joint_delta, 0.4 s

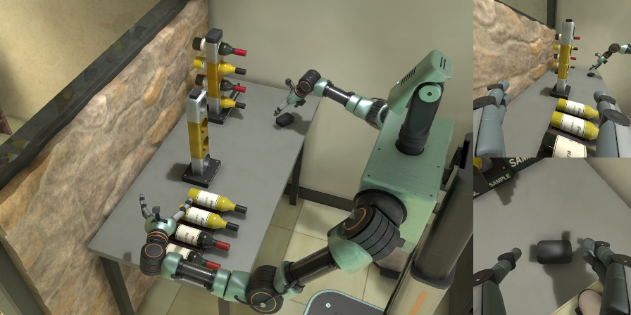R joints 17 46 76 36 -68 105, 577 -593 82, 44 -21 -87, -42 -91 0, 96, tips 0 -57 145, 12 56 147, -12 56 146. L joints 35 19 61 97 -76 10, 678 190 234, 41 -90 -12, -91 -41 0, 126, tips 0 75 145, 12 -74 147, -12 -74 147. Torso joints 690. Base. Camera 69 933 1327, 32 -64 -70, -90 -44 0

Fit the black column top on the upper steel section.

R487508498507520509501t500500500i500500500m500500500 B500500500
